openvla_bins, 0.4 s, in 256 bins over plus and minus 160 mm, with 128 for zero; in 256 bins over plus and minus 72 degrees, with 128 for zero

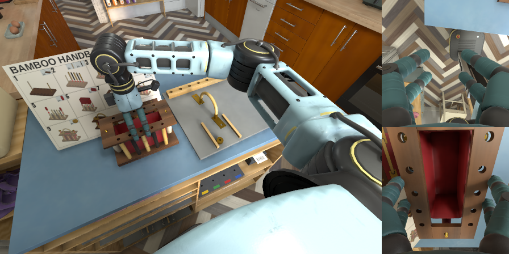R -171 -23 537, -1 59 81, 42 74 -53, 109, tips 18 -61 131, 19 63 131, -19 63 131, -19 -62 131. L -388 86 173, 0 59 81, 86 -41 30, 40, tips 19 28 131, 19 -28 131, -19 -28 131, -19 28 131. Base. Head -31 54. Camera 561, 0 -59 -81

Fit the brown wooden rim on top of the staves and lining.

129 132 134 128 128 128 214 128 128 128 128 128 128 128 128 128 128 128 128 128 128 128 128 128 128 92 128 128 128 128 128 128 128 128 128 128 128 128 128 128 128 128 128
